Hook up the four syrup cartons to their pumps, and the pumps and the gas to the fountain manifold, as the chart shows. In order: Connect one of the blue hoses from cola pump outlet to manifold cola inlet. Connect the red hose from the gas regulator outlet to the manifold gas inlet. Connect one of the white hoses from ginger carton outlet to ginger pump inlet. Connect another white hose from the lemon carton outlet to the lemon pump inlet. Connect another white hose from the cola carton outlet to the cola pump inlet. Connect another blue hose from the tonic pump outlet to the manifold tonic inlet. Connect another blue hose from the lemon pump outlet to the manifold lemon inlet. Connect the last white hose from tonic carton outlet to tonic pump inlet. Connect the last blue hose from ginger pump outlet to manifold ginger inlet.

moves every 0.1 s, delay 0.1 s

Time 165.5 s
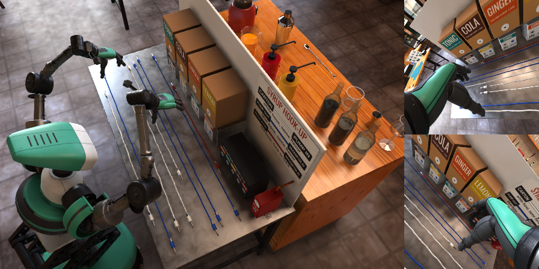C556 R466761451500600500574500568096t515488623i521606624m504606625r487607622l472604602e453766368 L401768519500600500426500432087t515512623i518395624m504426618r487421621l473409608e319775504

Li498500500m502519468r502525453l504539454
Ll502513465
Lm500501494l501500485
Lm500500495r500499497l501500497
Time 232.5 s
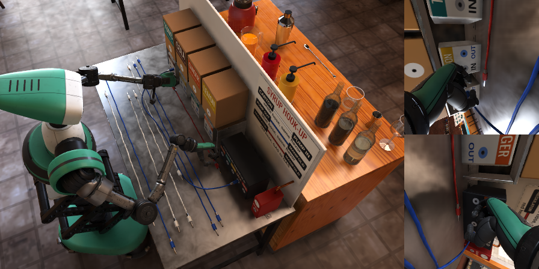C556 R517833433550566444568509572010t517530606i517565608m506544574r490540566l478539559e444818368 L458832561490567574401491496010t517471606i518436608m506457574r490460566l478461560e357806546

R508508502498484503500 L507507505500517503500
R511513504498485503500 L510513506499515503500
R512517505498487503500 L512517507499512503500
R512519505499490502500 L512518506499510502500
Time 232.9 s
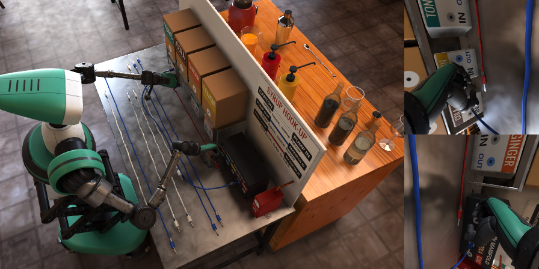C556 R521836435559567455548515586010t517530606i517565608m506544574r490540566l478539559e444815363 L462836563505567574403485520010t517471606i518436608m506457574r490460566l478461560e354803548

R507518503499495501500 L507518504500506501500
R501515501500498500500 L501515501
R495510498 L496511499500501500500
R490506495 L491507496
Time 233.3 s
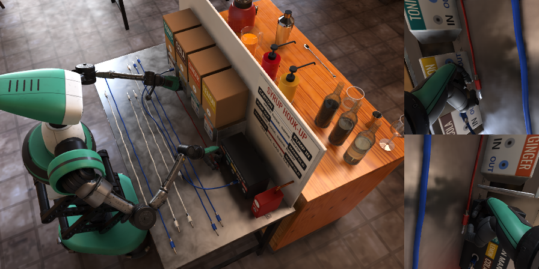C556 R524843437562567460540517590010t517530606i517565608m506544574r490540566l478539559e443816363 L465843565511567574406483529010t517471606i518436608m506457574r490460566l478461560e354805547

R487501494 L487502494500499500500
R486499493500502500500 L485500493500498500500
R488498494501506499500 L487499494500496499500
R491499496501509498500 L490499495500493499500
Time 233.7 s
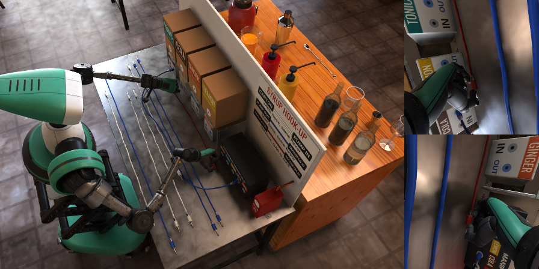C556 R520845435562567460540517590010t517530606i517565608m506544574r490540566l478539559e441817359 L461845563510567574406483529010t517471606i517436608m506457574r490460566l478461560e350804548

R494498499502512498500 L494497497500489498500
R496497500502515498500 L496497498500485497500e507506496
R498497500502517497500 L498497498500483496500e511508495
R499497500503518496500 L499497499501482496500
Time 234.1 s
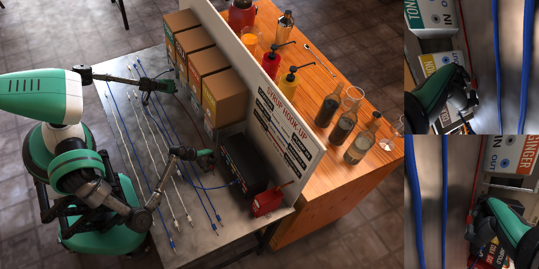C556 R516844433556567451556513582010t517530606i517565608m506544574r490540566l478539559e439820362 L457844561501567574402487513010t517471606i517436608m506457574r490460566l478461560e350806547

R499496500503518496500 L499497499501482496500
R499496500503518497500 L500496499501482496500
R498496500503518497500 L499496499501482496500
R499496500502518497500 L499496500501483496500
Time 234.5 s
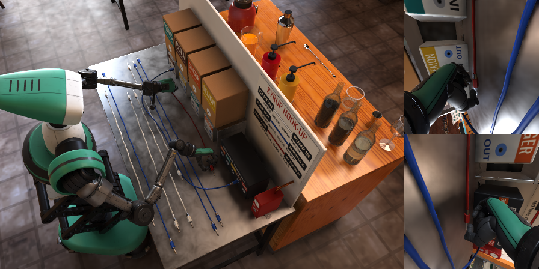C556 R515843432544567441577506564010t517530606i517565608m506544574r490540566l478539559e439823370 L456843560485567573401493486010t517471606i517436608m506457574r490460566l478461560e357811543

R499497500502516497500 L499497500500483496500
R499497500502514497500 L500497500500483496500
R500498500501508498500 L500498499501489498500
hold
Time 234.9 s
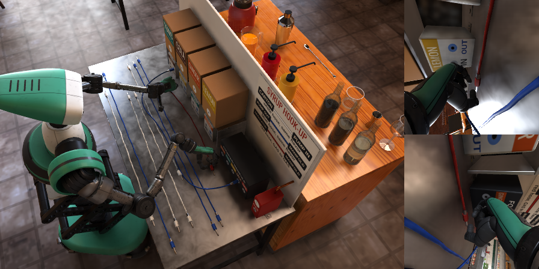C556 R514842432531568434590501543010t517530606i517565608m506544574r490540566l478539559e440824379 L455842560471569567408499461010t517471606i517436608m506457574r490460566l478461560e364814539

hold
R499499500500500500500
hold
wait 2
R499499500
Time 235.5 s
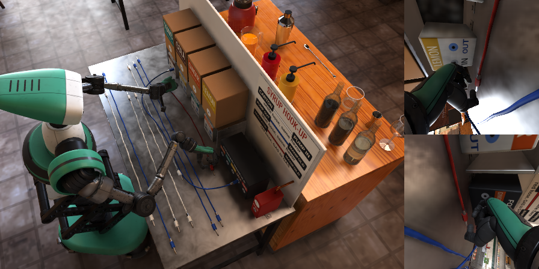C556 R514842432530568433591500541010t517530606i517565608m506544574r490540566l478539559e440824379 L455842560469568566409500458010t517471606i517436608m506457574r490460566l478461560e365814538

hold
hold
hold
R503502501498506504500e506494512 L503501501498495504500
R505504502497511508500 L506503502495489507500
